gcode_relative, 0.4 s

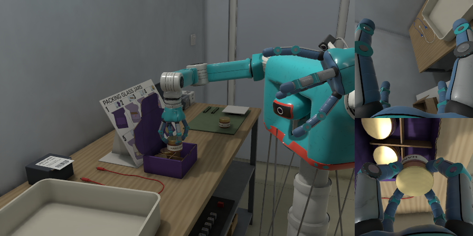R 480 -149 136, 0 1 -100, -21 98 1, 48, tips 0 -30 123, 32 0 123, 0 32 123, -30 0 123. L 367 432 447, 89 -27 -37, -39 -86 -32, 126, tips 0 73 123, 73 0 123, 0 -73 123, -73 0 123. Base. Camera 629 925 584, -14 -94 -32, -99 16 -3

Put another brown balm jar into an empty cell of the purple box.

T1 G91 G1 X-0.3 Y2.4 Z-6.1 A0.0 B-0.2 C0.0 S33.4
T1 M100 (middle) 1.0 0.6 0.0
